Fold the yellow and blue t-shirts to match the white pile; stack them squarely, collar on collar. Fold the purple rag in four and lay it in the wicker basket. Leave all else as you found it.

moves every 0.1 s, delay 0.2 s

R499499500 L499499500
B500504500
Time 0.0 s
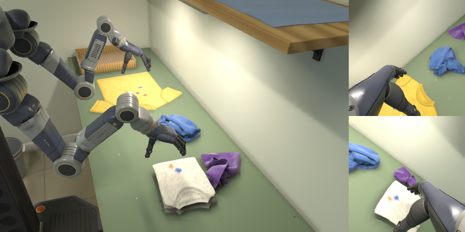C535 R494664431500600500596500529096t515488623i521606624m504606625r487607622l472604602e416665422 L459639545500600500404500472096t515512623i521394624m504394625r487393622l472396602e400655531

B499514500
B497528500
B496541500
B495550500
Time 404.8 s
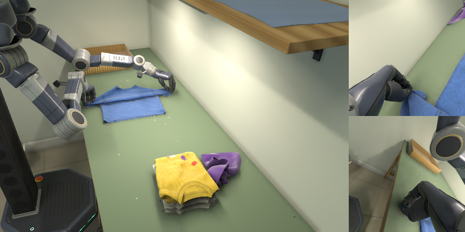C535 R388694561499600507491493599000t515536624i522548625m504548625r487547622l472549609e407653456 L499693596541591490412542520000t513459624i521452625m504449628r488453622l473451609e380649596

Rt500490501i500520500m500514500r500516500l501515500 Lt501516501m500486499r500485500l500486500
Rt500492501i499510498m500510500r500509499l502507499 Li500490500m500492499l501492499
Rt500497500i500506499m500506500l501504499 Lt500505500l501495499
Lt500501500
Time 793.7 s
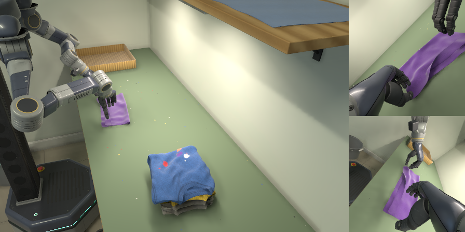C535 R429679520506600501482500598080t515499624i521594625m504594625r487595622l473595607e387625434 L403689578502600500401502485015t515468624i521438625m504438625r488438621l473436609e350645648

R529499489499509502500 L502503496500501502500
R530499491499509502500 L502506495500501502500e507500497
R530499492500509501500 L503508494500501501500
R525499494500507500500 L502508495499501501500
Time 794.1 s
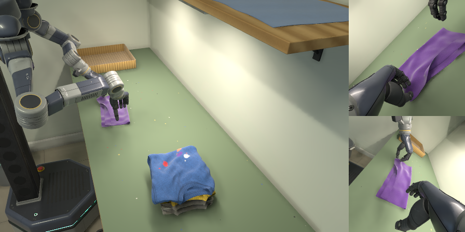C535 R443677514502600500494500600080t515499624i521594625m504594625r487595622l473595607e392623435 L405691576498600500401498486015t515468624i521438625m504438625r488438621l473436609e353645646

R517499496500505500500 L500505496
R508499499 L499502498
R501499500500501500500 L499500500500500500500
hold
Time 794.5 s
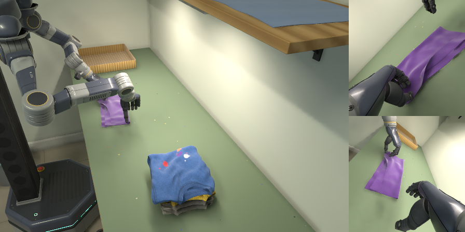C535 R453677511500600500504500600080t515499624i521594625m504594625r487595622l473595607e395623437 L406694574497600499401497486015t515468624i521438625m504438625r488438621l473436609e353646645

R499500500
hold
L499500500
L500500497
L501500493
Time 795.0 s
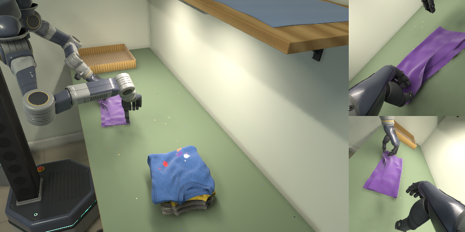C535 R453677511500600500504500600080t515499624i521594625m504594625r487595622l473595607e395623437 L406694574497600499401496486015t515468624i521438625m504438625r488438621l473436609e353646645

L502499489500501500500
L503499487
L504500486500501500500
L504500486
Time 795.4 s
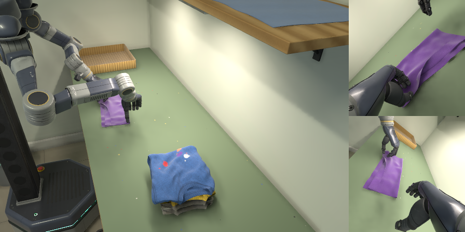C535 R453677511500600500504500600080t515499624i521594625m504594625r487595622l473595607e395623437 L407694569496600499401496487015t515468624i521438625m504438625r488438621l473436609e357648641

L504500486500501500500e512501488
L503499485e513500489
L504499486500501499500
L504499486
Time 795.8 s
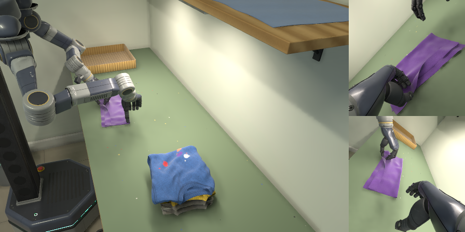C535 R453677511500600500504500600080t515499624i521594625m504594625r487595622l473595607e395623437 L409694562496600500401496489015t515468624i521438625m504438625r488438621l473436609e362649635

L504499486500501500500
L503500485
L503500485500501500500
L503499486
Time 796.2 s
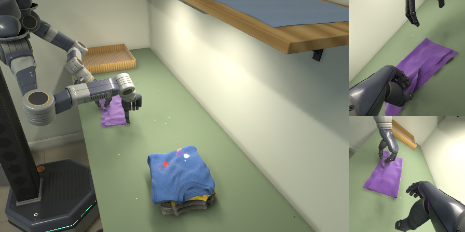C535 R453677511500600500504500600080t515499624i521594625m504594625r487595622l473595607e395623437 L411694556496600500401496490015t515468624i521438625m504438625r488438621l473436609e366650629

L504499486499501499500
L504500486499501499500e510497490
L503500486500501500500
L503499487500501500500
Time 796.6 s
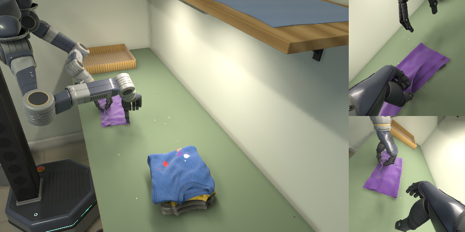C535 R453677511500600500504500600080t515499624i521594625m504594625r487595622l473595607e395623437 L413694549496600500400496492015t515468624i521438625m504438625r488438621l473436609e370650624

L503499489
L502499492500501499500
hold
hold
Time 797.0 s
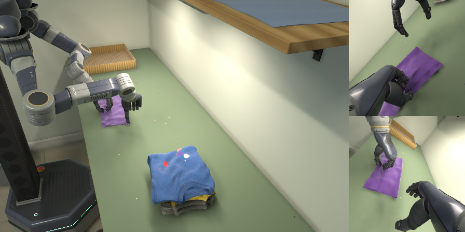C535 R453677511500600500504500600080t515499624i521594625m504594625r487595622l473595607e395623437 L415694544496600500400496493015t515468624i521438625m504438625r488438621l473436609e373649619

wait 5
L499500501
hold
hold
hold
R499499499t500508500i500491500m500492500r500492500l500492502 L500500497
R500499498500499500500t500512500i500487500m500488500r500489500l500489502 L501500493500501500500
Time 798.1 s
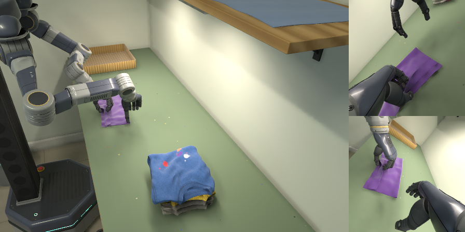C535 R453677511500600500504500600080t515499624i521594625m504594625r487595622l473595607e395623437 L415694544497600500400497493015t515468624i521438625m504438625r488438621l473436609e373649619

R500499496500498500500t500511500i500488500m500488500r500489500l500489501 L502499488
R501499495500498500500t500509500i500495500m500495500r500495500l500498499 L504499486500501500500
R501499493500498500500t500503500i500497500m500496500r500495500l500499499 L504499485500502500500
R501499493500497499500t500503500i500498500m500497500 L504499485
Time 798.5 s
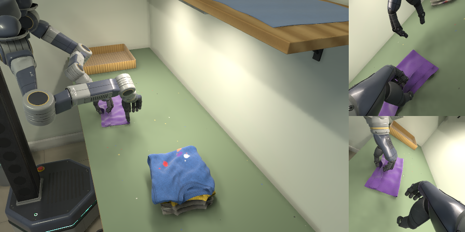C535 R454677509500600500502500600056t515511625i521581625m504582625r487583622l473583609e395623437 L416694539496600500400496495015t515468624i521438625m504438625r488438621l473436609e375649615

R501499493499497499500t500502500i500497500m500498500l500498500 L503499486499501500500e508495489
R501499494499498500500i500499500m500499500 L503499486499502500500
R501499494500498500500t500505500i500497500m500498500 L503500486
R502499493500498500500t500500499i500501500m500499500 L503500486500502499500
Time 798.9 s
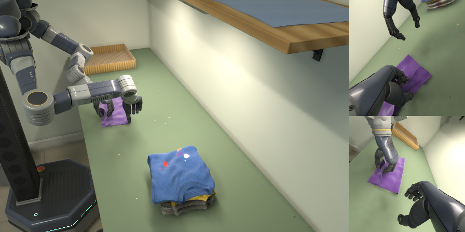C535 R455677506501600500498500600050t515514625i521579625m504580625r487580622l473582609e395622437 L418694532496600500400496497015t515468624i521438625m504438625r488438621l473436609e379647609

R502500492500498500500t500499500i500501500 L503499486
R501499492500497500500m500501500 L503499487500501500500
R501499492500497500500 L503499487500501500500
R502499492500498500500 L502499487500502500500
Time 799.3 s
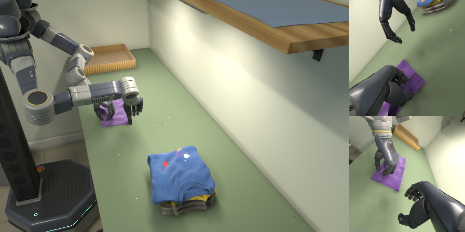C535 R456677502500600500494500600050t515514624i521579625m504579625r487580622l473582609e395622437 L420694526496600500400496499015t515468624i521438625m504438625r488438621l473436609e381646603

R502499491500498500500 L501499488
R502499491500497500500 L502499488499501499500
R502499491499497500500 L501499487499501499500e505494490
R502499492499497500500 L501499488500502500500
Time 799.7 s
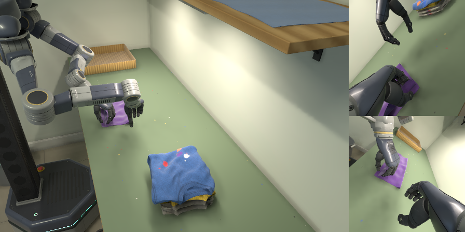C535 R457677498500600501490499600050t515514625i521579625m504579625r487580622l473582609e395622437 L422694520496600500400496502015t515468624i521438625m504438625r488438621l473436609e382644598

R502499492500497500500 L500499488
R501499492 L500499487500501500500
R501499492500498500500 L499499487
R500499493500497500500 L499499487499502500500
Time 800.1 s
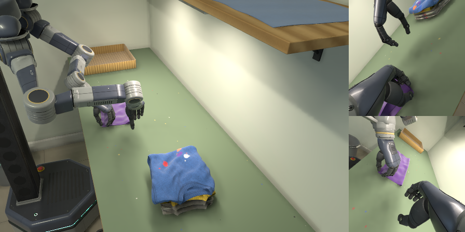C535 R458677494500600500487500599050t515514625i521579625m504579625r487580622l473582609e396621437 L422694514496600501400496504015t515468624i521438625m504438625r488438621l473436609e384642593

R500499494500497499500 L498499487
R499499494499497500500 L498499487500501499500
R498499493499497500500 L498499488500501499500
R498500494500497500500 L498497490500502500500
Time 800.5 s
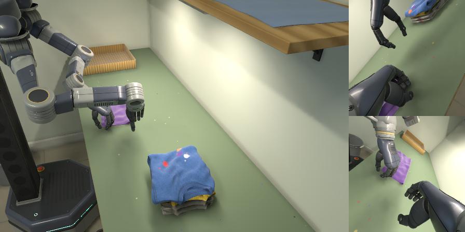C535 R459677491500600500482500598050t515514625i521579625m504579625r487580622l473582609e397620437 L422694508496600500400496506015t515468624i521438625m504438625r488438621l473436609e384641588

R498499495 L498492491500503500500
R497499497500499500500 L498488493
R497499497 L498487495500502500500
R497499498500499500500 L499489497
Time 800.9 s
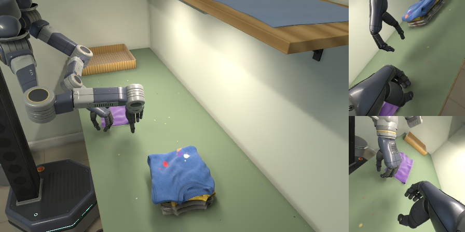C535 R458677488500600500479500598050t515514625i521579625m504579625r487580622l473582609e396620437 L421691503496600501400496509015t515468624i521438625m504438625r488438621l473436609e385639584

L499493499
hold
hold
L499500501
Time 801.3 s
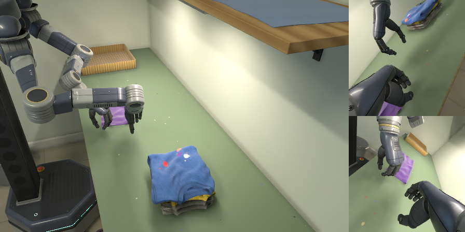C535 R458677487500600500478500598050t515514625i521579625m504579625r487580622l473582609e396620437 L421688502496600501401496510015t515468624i521438625m504438625r488438621l473436609e386638583

L499499502t500504500i500496500m500496500r500495500l500495500e502497502
L498496508499500498500t500513500i500487500m500487500r500487500l500489500e503498508
L498491515499498496500t500517500i500483500m500485500r500487500l500485501
L497488525500497494500m500487500r500488500l500487500
L496486532500496493500r500493500
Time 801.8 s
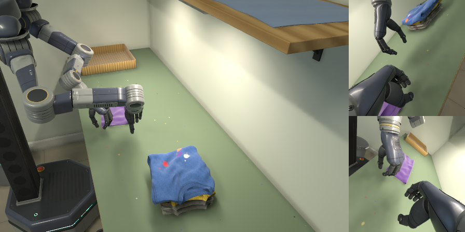C535 R458677487500600500478500598050t515514625i521579625m504579625r487580622l473582609e396620437 L421687504498600500401498510031t515476624i521430625m504430625r488430622l473429609e386638587

L494490536500496492500
L494495538500496493500e493508533
L493498542500497494500e491507537
L493500546500497495500e487508541
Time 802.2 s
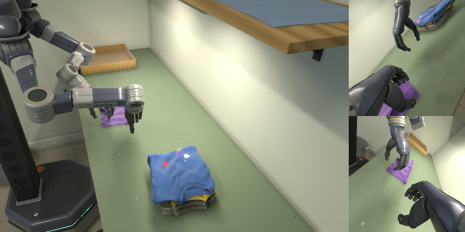C535 R458677488500600500478500598050t515514625i521579625m504579625r487580622l473582609e396620437 L420682519510600499401510504050t515486624i521421625m504421625r488421621l473418609e384642601

L492502549500497495500e482508543
L491502549501497495500e479505544
L492502545501497495500e479502540
L492503540501497495500e479500535
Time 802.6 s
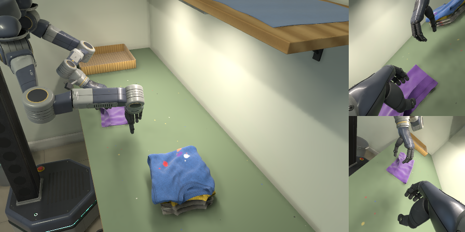C535 R458677488500600500478500598050t515514625i521579625m504579625r487580622l473582609e396620437 L418683539518598499402518499050t515486624i521421625m504421625r488421621l473418609e376645621

L494503530500498496500e483499527
L496504521500498497500e488498518
L497507516
L497510512
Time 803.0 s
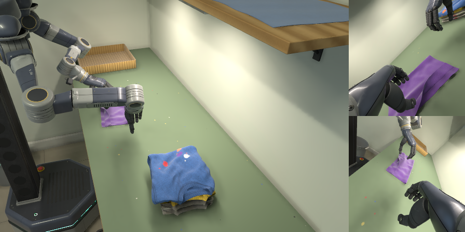C535 R458677488500600500478500598050t515514625i521579625m504579625r487580622l473582609e396620437 L416684555525597500403525496050t515486624i521421625m504421625r488421621l473418609e369645633

L498513510
L498515507
L498513504
L499509502
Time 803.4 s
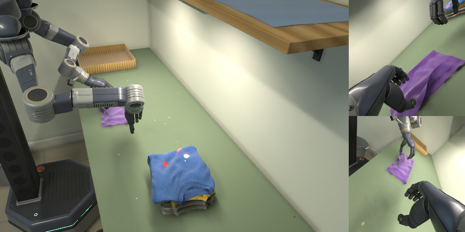C535 R458677487500600500478500598050t515514625i521579625m504579625r487580622l473582609e396620437 L415689560526597501404526495050t515486624i521421625m504421625r488421621l473418609e365645637

L499505501
hold
hold
L499499501
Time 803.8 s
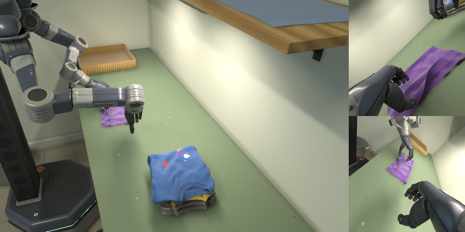C535 R458677487500600500478500598050t515514625i521579625m504579625r487580622l473582609e396620437 L415693561526597501404526495050t515486624i521421625m504421625r488421621l473418609e364645637

L499499500
L500499497
L501499494
L502499491
L503500488e509502488
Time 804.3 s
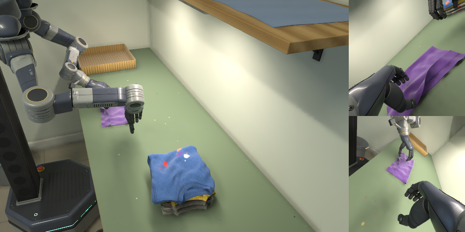C535 R458677488500600500478500598050t515514625i521579625m504579625r487580622l473582609e396620437 L415692559526597501403526495050t515486624i521421625m504421625r488421621l473418609e365646636

L504500487
L504499487
L503499487
L503499486
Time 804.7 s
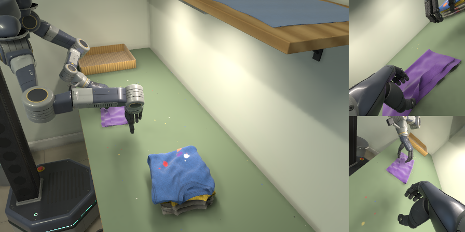C535 R458677487500600500478500598050t515514625i521579625m504579625r487580622l473582609e396620437 L417692553526597501403526495050t515486624i521421625m504421625r488421621l473418609e368647630

L503500486
L503500487
L503499487
L504499487e509499487
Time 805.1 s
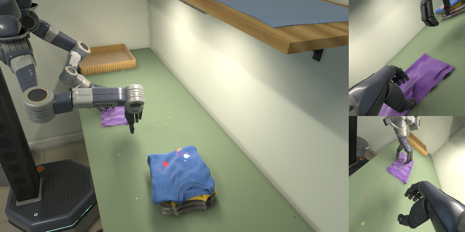C535 R458677487500600500478500598050t515514625i521579625m504579625r487580622l473582609e396620437 L419693547525597501403525495050t515486624i521421625m504421625r488421621l473418609e370649624

L504499487
L504499487
L503499487
L502499487
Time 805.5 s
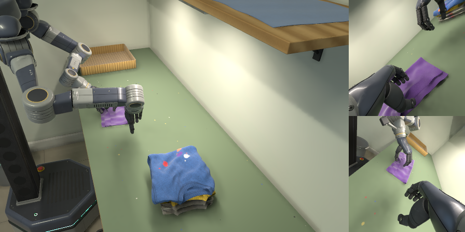C535 R458677488500600500478500598050t515514625i521579625m504579625r487580622l473582609e396620437 L421692541525597501403526495050t515486624i521421625m504421625r488421621l473418609e374649618

L502499489
L502499493
L501499497
hold
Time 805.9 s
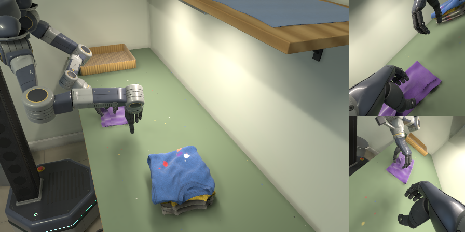C535 R458677487500600500478500598050t515514625i521579625m504579625r487580622l473582609e396620437 L423692536525597501403525495050t515486624i521421625m504421625r488421621l473418609e375649613

hold
L498493501500500501500
L496485502500499504500e505494501
L493483505500499506500e505493503
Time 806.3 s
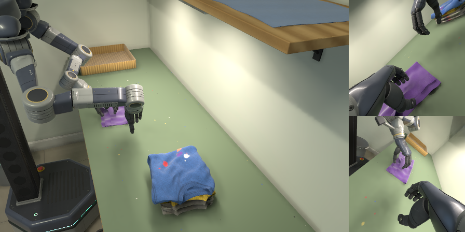C535 R458677488500600500478500598050t515514625i521579625m504579625r487580622l473582609e396620437 L423691536525597501403525495050t515486624i521421625m504421625r488421621l473418609e376649613

L490485511499498508500e501496507
L483491523499497510500e493501517
L476497534499496512500e484505527
L473500539499496513500e479506530
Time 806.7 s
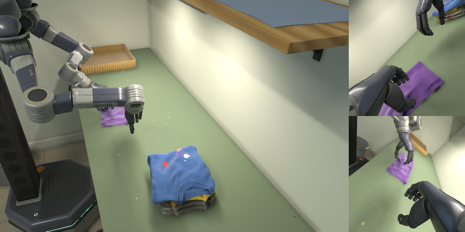C535 R458677487500600500478500598050t515514625i521579625m504579625r487580622l473582609e396620437 L418685541513599501401513492050t515486624i521421625m504421625r488421621l473418609e376647617

L476501537499497512500e478505528
L484504524499498509500e485503518
L492507511500499506500
L496512504500499504500
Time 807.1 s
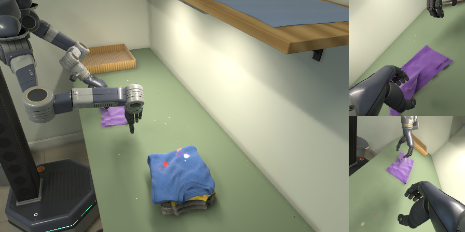C535 R458677488500600500478500598050t515514625i521579625m504579625r487580622l473582609e396620437 L408686556496600499401496487050t515486624i521421625m504421625r488421621l473418609e367650628

L498515502
L498514502500500501500
L499511502500500501500
L499506501
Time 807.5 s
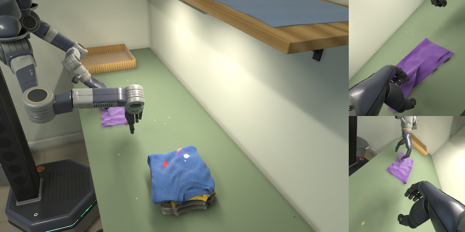C535 R458677487500600500478500598050t515514625i521579625m504579625r487580622l473582609e396620437 L407692557492600499401492486050t515486624i521421625m504421625r488421621l473418609e364651629

hold
L499500500
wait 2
L500499497
L501499493
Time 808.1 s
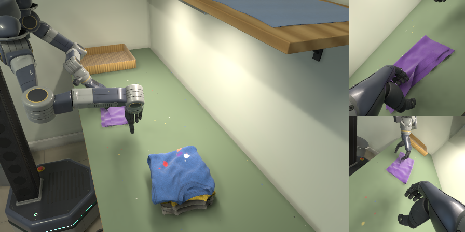C535 R458677487500600500478500598050t515514625i521579625m504579625r487580622l473582609e396620437 L407694557491600499401491486050t515486624i521421625m504421625r488421621l473418609e363652629

L502500490
L503500488
L503499487
L503499486e511497488
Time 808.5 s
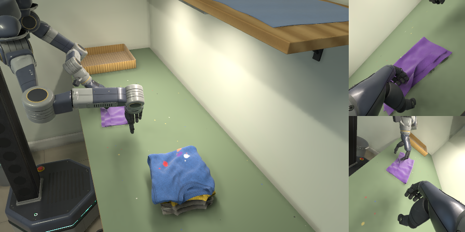C535 R458677488500600500478500598050t515514625i521579625m504579625r487580622l473582609e396620437 L408694553491600499401491486050t515486624i521421625m504421625r488421621l473418609e366652625

L504499486
L504499486
L503500486
L504499487
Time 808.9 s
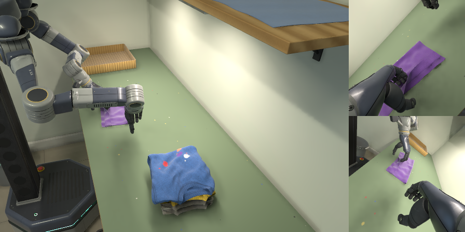C535 R458677487500600500478500598050t515514625i521579625m504579625r487580622l473582609e396620437 L410694547491600499401491486050t515486624i521421625m504421625r488421621l473418609e371651619

L504499487
L503499486
L503500486
L503500486e509495488
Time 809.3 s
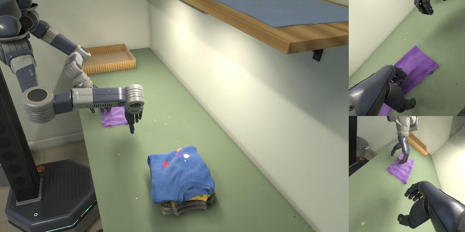C535 R458677488500600500478500598050t515514625i521579625m504579625r487580622l473582609e396620437 L412694540491600499401491486050t515486624i521421625m504421625r488421621l473418609e374651613

L504499486
L504499486
L503499486
L503499487
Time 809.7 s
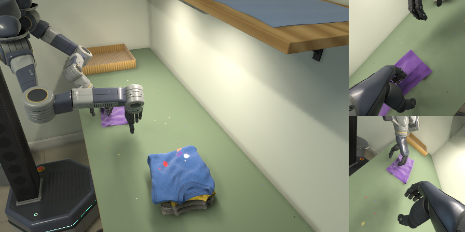C535 R458677488500600500478500598050t515514625i521579625m504579625r487580622l473582609e396620437 L414694534491600499401491486050t515486624i521421625m504421625r488421621l473418609e377649607

L504499487
L504499487
L502500489
L501500493
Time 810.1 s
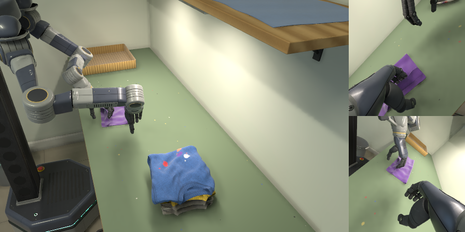C535 R458677488500600500478500598050t515514625i521579625m504579625r487580622l473582609e396620437 L416694527491600499401491486050t515486624i521421625m504421625r488421621l473418609e380647601

L500499497
hold
hold
L497499500
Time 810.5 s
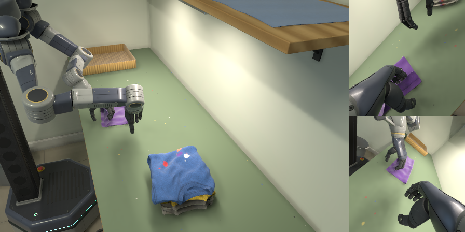C535 R458677488500600500478500598050t515514625i521579625m504579625r487580622l473582609e396620437 L417694525491600499401491486050t515486624i521421625m504421625r488421621l473418609e380647599

L496498500500500499500
L494498499500500498500
L492498499500500498500
L491498499500500498500e501498499
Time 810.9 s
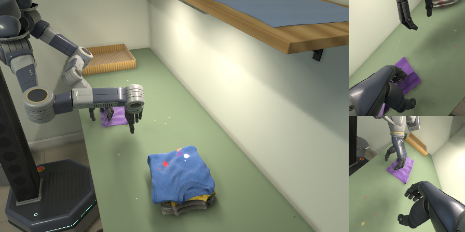C535 R458677487500600500478500598050t515514625i521579625m504579625r487580622l473582609e396620437 L416693524493600499401493486050t515486624i521421625m504421625r488421621l473418609e380647599

L492499499501500498500
L493500499
L492500499500500499500
L492499499
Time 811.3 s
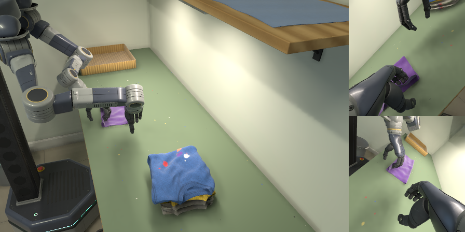C535 R458677488500600500478500598050t515514625i521579625m504579625r487580622l473582609e396620437 L413693524495600499401495486050t515486624i521421625m504421625r488421621l473418609e380647598

L492500499
L492501498
L493501498
L494500499500500501500
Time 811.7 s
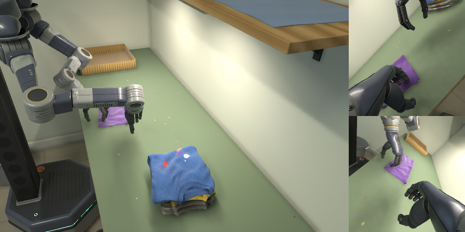C535 R458677488500600500478500598050t515514625i521579625m504579625r487580622l473582609e396620437 L409693523496600499401496486050t515486624i521421625m504421625r488421621l473418609e379648598

L495500500
L497500500
hold
hold
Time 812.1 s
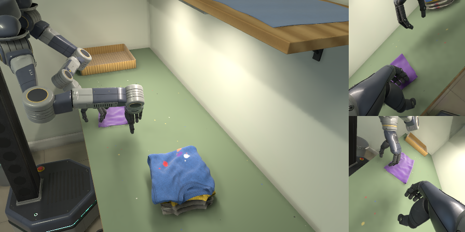C535 R458677488500600500478500598050t515514625i521579625m504579625r487580622l473582609e396620437 L408693522495600499401495486050t515486624i521421625m504421625r488421621l473418609e379648597

R498500500t500505500i500496500m500496500r500495500l500495500 L499494501500501500500t500495500i500504500m500504500r500504500l500504500
R496500499501499500500t500504500i500498500m500499500 L499488501500502499500t500494500i500505500m500505500r500505500
R493500497502499500500t501509499i500495500m500497500 L500484500500503499500m500505500r500505500l500504500
R491500496503499500500t500501500i500499500m500499500 L502482501500505498500t500499500i500500501m500501500r500504500l500504500
